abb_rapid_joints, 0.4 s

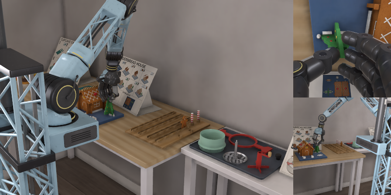R joints -11 48 37 102 -32 34 -32, 591 457 120, -1 18 -98, -8 98 18, 3, tips 0 -15 175, 30 7 177, 0 12 178, -30 3 176. Torso joints 577. Camera -539 -1314 908, 58 73 -35, 79 -62 1
MoveAbsJ [-10.8,48.3,36.6,102.0,-32.4,34.5,-32.0], vmax, fine, tool0;
g_MoveTo 3.3;
Set_thumb [0.0,-15.1,175.0];
Set_index [30.3,7.4,176.7];
Set_middle [0.0,11.6,178.4];
Set_ring [-30.3,3.4,176.5];
Set_torso [576.6];

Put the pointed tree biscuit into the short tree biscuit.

MoveAbsJ [-10.6,49.1,37.1,102.1,-34.0,34.0,-30.8], vmax, fine, tool0;
g_MoveTo 0.0;
Set_thumb [0.0,-10.0,172.8];
Set_index [30.3,7.6,176.7];
Set_middle [0.0,3.6,175.0];
Set_ring [-30.3,3.3,176.5];
